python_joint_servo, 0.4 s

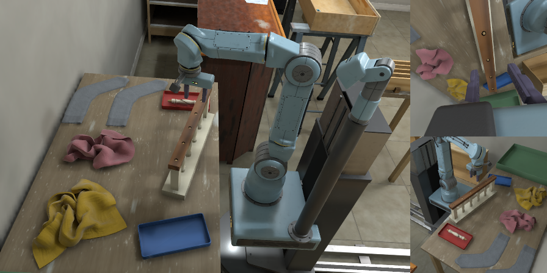R joints 11 -6 -2 102 -31 101 60, 374 -70 1054, 0 0 -100, -97 23 0, 48. Torso joints 323. Camera 359 842 1758, -4 -71 -70, -100 -1 8
arm.servo_j([0.186, -0.106, -0.030, 1.782, -0.547, 1.765, 1.043])
arm.gripper.move(0.048)
torso.move(0.323)

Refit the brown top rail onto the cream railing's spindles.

finish()
